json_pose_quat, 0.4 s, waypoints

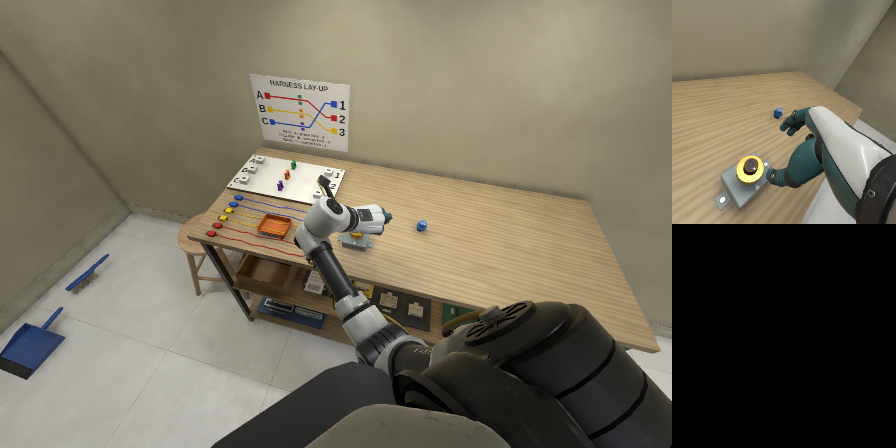R 451 -392 128, 27 -29 -92, -31 -93 21, 64, tips 15 8 124, 24 87 125, 6 87 125, -10 40 66, -21 39 59. Base. Head -31 48. Camera 59 -44 714, 56 -34 -75, -52 -85 0
{"arm": {"position": [0.451, -0.392, 0.128], "rotation": [0.129, 0.969, -0.138, 0.159], "gripper": 0.064, "thumb": [0.015, 0.008, 0.124], "index": [0.024, 0.087, 0.125], "middle": [0.006, 0.087, 0.125], "ring": [-0.010, 0.040, 0.066], "little": [-0.021, 0.039, 0.059]}, "base": [0.000, 0.000, 0.000], "head": [-0.546, 0.845]}

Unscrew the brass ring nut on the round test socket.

{"arm": {"position": [0.487, -0.393, 0.100], "rotation": [0.031, 0.953, -0.299, 0.030], "gripper": 0.066, "thumb": [0.015, 0.006, 0.124], "index": [0.024, 0.088, 0.125], "ring": [-0.010, 0.040, 0.067]}, "head": [-0.544, 0.846]}
